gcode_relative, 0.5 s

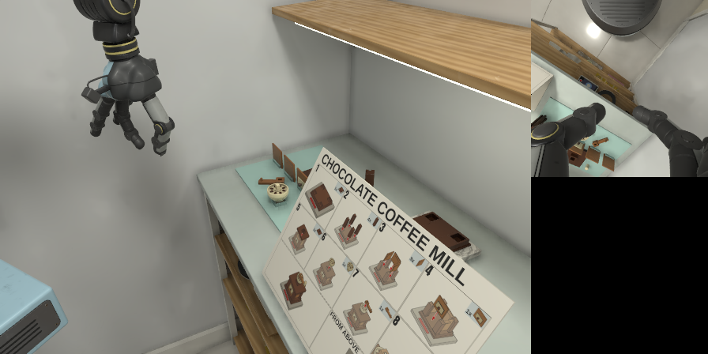R 492 -19 1075, 4 0 -100, 5 100 1, 37, tips 0 -31 176, 30 125 157, 0 29 178, -30 125 157. Base. Camera -17 -640 1438, 71 47 -52, 51 -85 -8

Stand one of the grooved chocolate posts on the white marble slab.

G91 G1 X67.1 Y-80.8 Z-30.2 A0.3 B-8.8 C-10.2 S37.6
